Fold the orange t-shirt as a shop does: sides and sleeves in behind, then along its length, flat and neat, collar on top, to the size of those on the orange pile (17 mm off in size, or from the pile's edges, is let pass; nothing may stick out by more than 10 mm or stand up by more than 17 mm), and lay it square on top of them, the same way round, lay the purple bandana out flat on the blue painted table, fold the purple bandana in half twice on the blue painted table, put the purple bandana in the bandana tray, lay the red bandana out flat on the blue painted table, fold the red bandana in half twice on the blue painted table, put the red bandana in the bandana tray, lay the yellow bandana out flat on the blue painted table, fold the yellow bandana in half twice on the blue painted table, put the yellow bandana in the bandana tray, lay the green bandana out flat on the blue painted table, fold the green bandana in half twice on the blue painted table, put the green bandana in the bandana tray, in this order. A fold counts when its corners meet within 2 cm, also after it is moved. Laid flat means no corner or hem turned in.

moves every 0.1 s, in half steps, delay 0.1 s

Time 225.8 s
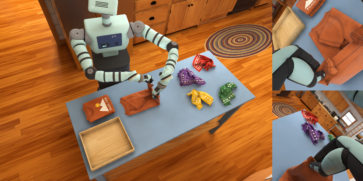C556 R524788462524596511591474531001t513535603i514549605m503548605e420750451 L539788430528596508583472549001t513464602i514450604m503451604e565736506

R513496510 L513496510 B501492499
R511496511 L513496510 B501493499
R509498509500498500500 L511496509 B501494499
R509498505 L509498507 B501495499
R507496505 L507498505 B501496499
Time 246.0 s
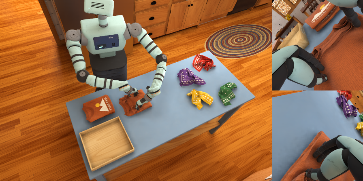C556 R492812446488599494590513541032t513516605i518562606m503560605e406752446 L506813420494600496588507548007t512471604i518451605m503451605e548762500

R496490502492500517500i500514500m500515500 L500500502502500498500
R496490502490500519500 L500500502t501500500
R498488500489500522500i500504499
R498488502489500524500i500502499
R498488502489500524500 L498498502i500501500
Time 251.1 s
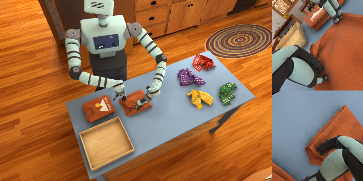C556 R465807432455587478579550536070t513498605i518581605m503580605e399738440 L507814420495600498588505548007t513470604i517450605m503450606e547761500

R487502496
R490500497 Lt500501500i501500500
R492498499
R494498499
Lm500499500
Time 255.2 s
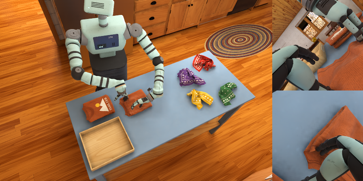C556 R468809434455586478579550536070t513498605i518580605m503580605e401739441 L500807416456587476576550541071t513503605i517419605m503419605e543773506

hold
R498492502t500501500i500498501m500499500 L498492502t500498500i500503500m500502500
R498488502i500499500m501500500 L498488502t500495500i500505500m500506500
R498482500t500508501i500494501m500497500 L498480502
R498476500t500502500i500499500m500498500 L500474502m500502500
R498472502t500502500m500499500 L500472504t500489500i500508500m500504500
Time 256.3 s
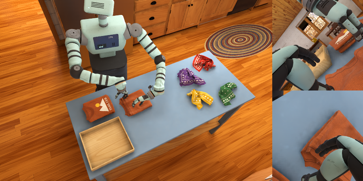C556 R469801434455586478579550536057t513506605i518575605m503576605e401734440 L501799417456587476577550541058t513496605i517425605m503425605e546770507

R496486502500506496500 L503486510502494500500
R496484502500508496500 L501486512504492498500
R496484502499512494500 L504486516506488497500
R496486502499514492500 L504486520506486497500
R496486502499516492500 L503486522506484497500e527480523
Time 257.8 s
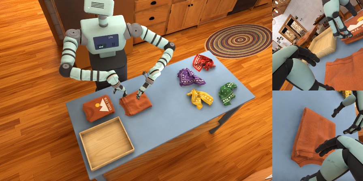C556 R467791435472596494595528488060t513503605i518576606m503576605e385728437 L507791434478595478549530582059t512497605i517425605m503425605e565752525

R494490503498528486500 L504490532511472495500
R493490505498528486500 L506490532511472495500
R493490505496526486500 L506490530511472495500
R494490503496526486500 L504490530509472495500
R494490503498526486500 L503490528509474495500
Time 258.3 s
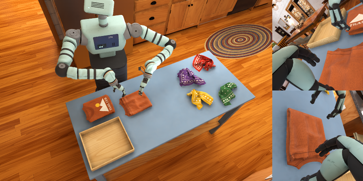C556 R467789436484599498592514463060t513503605i518576606m503576605e380727437 L510789442489598483526519595059t512497605i517425605m503425605e567750530

R495492505499524488500 L503492526509476495500
R495492505499522488500 L503492526509478495500
R494492503499520490500 L503492524510480497500
R496492502499520490500e496500500 L503494522510480497500
R496494502499518490500 L500494520508482497500
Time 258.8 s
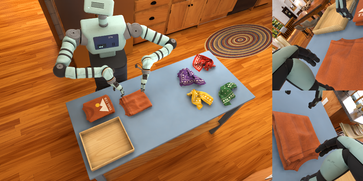C556 R466787436495600499582504443060t513503605i518576606m503576605e376729438 L512787449496599490504510599059t512497605i517425605m503425605e567748530

R497494504499514492500 L500494518506484497500
R497494504497512494500 L500496514506488497500
R496494502498510496500 L499496512504492498500
R496496502500508496500 L501496508504494498500
L499496506502496498500
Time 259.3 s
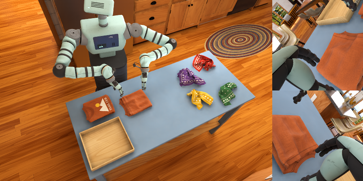C556 R466786436501600498574497432060t513503605i518576606m503576605e376729438 L512787454499600495491505599059t512497605i517425605m503425605e567747528

hold
L498496502500498500500
hold
hold
R502500500 L498500498
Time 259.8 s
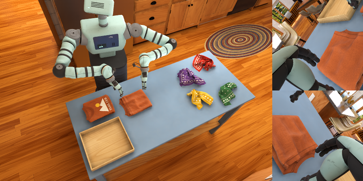C556 R466786437502600498573497431060t513503605i518576606m503576605e375730438 L513787454500600496488504599059t512497605i517425605m503425605e567747528

R507504495 L497502492500502500500
R515508490500498500500 L498506486500504500500
R520512485 L500512482
R526516483500496500500 L499516478500504500500
R532518482 L497518474
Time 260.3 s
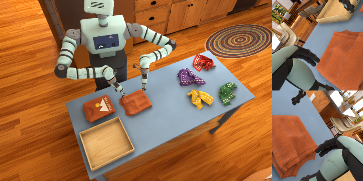C556 R469789434502600498573497432060t513503605i518576606m503576605e378731438 L513789451500600496490504599059t512497605i517425605m503425605e566749526

R534520478500496500500 L497520472500504498500
R534522478500494500500 L498522470500506498500
R534524478 L498524470500506500500
R532524480500496500500 L499524474500504500500
R526524483500496500500 L497522476498504500500
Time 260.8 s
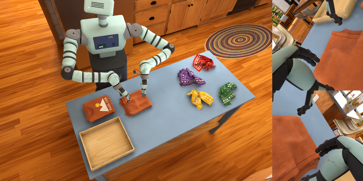C556 R479795428502600499576498435060t513503605i518576606m503576605e387736438 L513796443500600497495503600059t512497605i517425605m503425605e563754522

R522522485 L498520480498504500500
R515520490498498498500 L498520486
R507518495 L497520492
R504518500500498500500 L496518497
R500518500 L498516500
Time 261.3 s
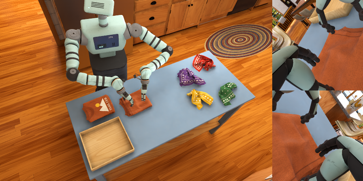C556 R485802424501600499578498437060t513503605i518576606m503576605e393741440 L513802438500600497497503600059t512497605i517425605m503425605e560759519

R498518502 L498518502
R496518502 L498518502
R496518502 L498518502
R498518502 L498520502
R498518500 L498518502
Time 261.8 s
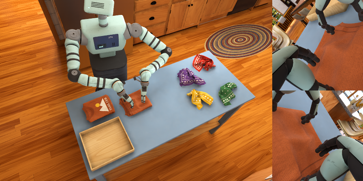C556 R485808424501600499578499438060t513503605i518576606m503576605e394745441 L513808438500600497497503600059t512497605i517425605m503425605e559762520

R498514500 L498516500
R498512502 L496514500
R496510502i500502500 L496510502
R496508502t500505500i500499500m500498500 L498506502
Rt500509500i500496500m500497500 L498502502
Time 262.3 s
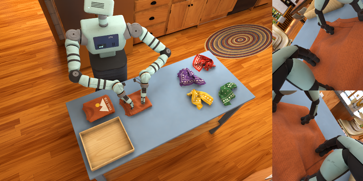C556 R485813424501600499578499438060t513503605i518576606m503576605e395748442 L513813438500600496497504600059t512497605i517425605m503425605e558765521

R498500500t500512500i500493500m500496500
Rt500509500m500496500 L498498500
Rt500505500i500496500m500495500
Ri500497500m500495500 Li501500501
Rm500496500
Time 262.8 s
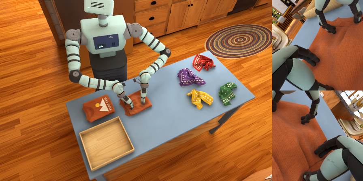C556 R485814424501600499578498438044t513514605i518570606m503572605e395749442 L513814438500600497497503600059t512497605i517425605m503425605e558765521

Rm500497500
Rm500497500
R498498502i500498500 Lt501501499
L498500502i500500499
Rm500498500
L498500500
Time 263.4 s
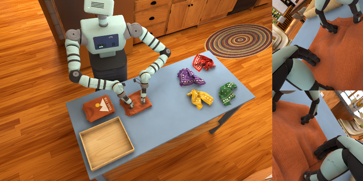C556 R485814424501600499578498438040t513514605i517567606m503566605e395749442 L513814438500600497497503600060t513497604i518425606m503425605e558765521

R498500502
Lt501500501
R498498500m500499500 Lm500499501
hold
Li500499500
Ri500499500
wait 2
R496500502 L498498502
R497500504t500501500 L497498504
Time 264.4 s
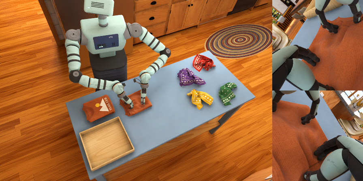C556 R485814424501600499578499438038t512514605i517566606m504564605e395749442 L513814438500600497497503600060t513497605i518424605m503424606e558765521

R495498507 L495500507t500499500i500500501
R493498511i500499500m500499500 L493498511
R492498513 L492498513
R490500515t501501500i500498500 L490500515t500501500i500501500m500501499
R490500519m500499500 L488500520
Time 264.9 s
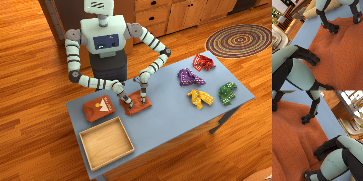C556 R484814426501600499578498438037t512516605i517566606m504563605e394749442 L512814439500600496497504600059t513496605i518423606m503424606e558765522

R490500519 L489500522t501502500i500502500
R488500520i500498499m500499500 L489500522
R488500520m500499500 L488500520i500501500
R488500520 L488500520t501503500
R490500519 L488500520
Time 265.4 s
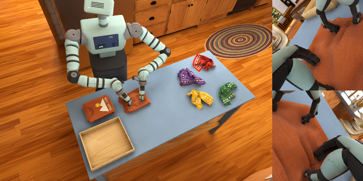C556 R482815430501600499578498438033t513517605i517564605m504562605e391751442 L510814444500600496497504600059t513496605i518424606m503424605e558766525

R490500517 L488500518
R492502515 L490500515
R494502513 L492500513i500501499
R493500509 L493502511
R495500505t500499500
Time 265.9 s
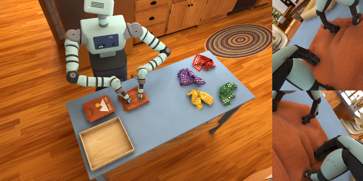C556 R480815435501600499578498438032t512518604i517564605m504562605e389752442 L507814448500600496497504600060t513497605i518425605m503425605e559767527

L497500504m500500501
hold
hold
R498498500
Lt501502499i500500501
R498498502
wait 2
Lm500499500
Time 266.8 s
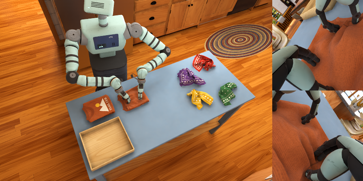C556 R480815435501600499578499438032t512518604i517564605m504562605e389752442 L507814449500600496497504600061t513498604i518425606m503424605e559767527

hold
Lt500502501
hold
Lt500501501
hold
Rt500493501i500505501m500506501 Lt500502500
Rt500486501i500511501m500513501 Lt500497500i500502500m500501500
Rt501483500i500513500m500516500 Lt500492500i500505500m500503500
R498498500t501484499i500512499 Lt501488500i500507500m500504500
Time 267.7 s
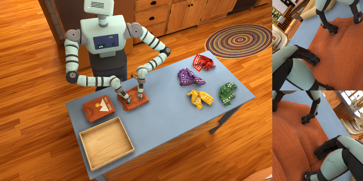C556 R480815435501600499578499438045t512512605i517570606m504569606e389752442 L507814449500600497497503600059t513496605i518425605m503424605e559767527

R498498500t501487499i500509499m500508499 Lt501491500
Rt501490499i500503500m500505499 Lt501494500m500504500
Li500503500m500504500
Ri500498500 Lt500499500
Rt500503500m500499500
Rt500511501i500495500m500497500 Lm500502500
